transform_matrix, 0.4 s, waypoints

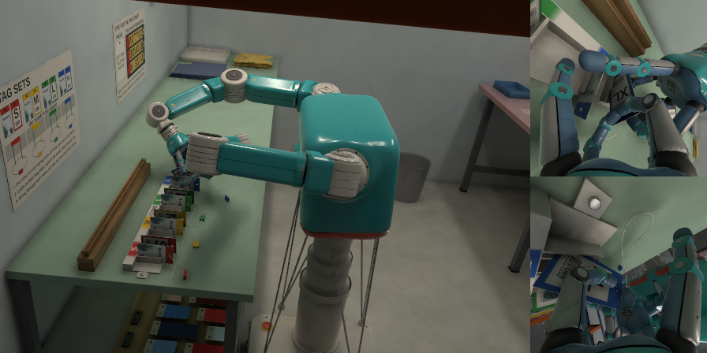R 457 -100 63, -67 34 -66, -70 0 71, 13, tips 0 -13 112, 87 0 115, 0 14 111, -88 0 116. L 462 -85 64, 69 -39 -61, 66 0 75, 0, tips 0 4 110, 77 0 121, 0 -5 111, -79 0 120. Base. Camera 227 1302 788, 0 -89 -46, -100 -5 8
right matrix: -0.247 -0.701 -0.668 0.457 -0.939 0.003 0.344 -0.100 -0.239 0.713 -0.659 0.063; gripper: 0.013; thumb: 0.000 -0.013 0.112; index: 0.087 0.000 0.115; middle: 0.000 0.014 0.111; ring: -0.088 0.000 0.116
left matrix: 0.293 0.657 0.695 0.462 0.922 -0.002 -0.387 -0.085 -0.253 0.754 -0.606 0.064; gripper: 0.000; thumb: 0.000 0.004 0.110; index: 0.077 0.000 0.121; middle: 0.000 -0.005 0.111; ring: -0.079 0.000 0.120
base: 0.000 0.000 0.000

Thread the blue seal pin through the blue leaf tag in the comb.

right matrix: -0.247 -0.701 -0.669 0.462 -0.939 0.003 0.344 -0.105 -0.239 0.713 -0.659 0.067; index: 0.095 0.000 0.109; middle: 0.000 0.013 0.111; ring: -0.096 0.000 0.108
left matrix: 0.287 0.665 0.689 0.463 0.925 -0.007 -0.379 -0.085 -0.247 0.747 -0.617 0.064; thumb: 0.000 0.001 0.108; index: 0.079 0.000 0.120; middle: 0.000 0.000 0.106
base: 0.000 0.000 -0.001
